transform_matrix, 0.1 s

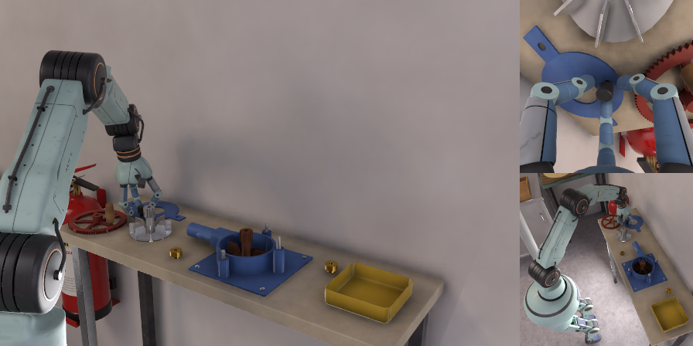R 538 309 26, 17 0 -99, -49 87 -9, 35, tips 0 -25 146, 21 12 146, -22 12 147. Base. Camera -453 -739 606, 78 53 -32, 56 -83 0
matrix: -0.857 -0.487 0.168 0.538 -0.494 0.869 -0.003 0.309 -0.145 -0.085 -0.986 0.026; gripper: 0.035; thumb: 0.000 -0.025 0.146; index: 0.021 0.012 0.146; middle: -0.022 0.012 0.147
base: 0.000 0.000 0.000

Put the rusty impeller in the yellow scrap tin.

matrix: -0.857 -0.487 0.168 0.538 -0.494 0.869 -0.003 0.309 -0.145 -0.086 -0.986 0.029; gripper: 0.037; thumb: 0.000 -0.027 0.146; index: 0.024 0.014 0.146; middle: -0.024 0.014 0.147
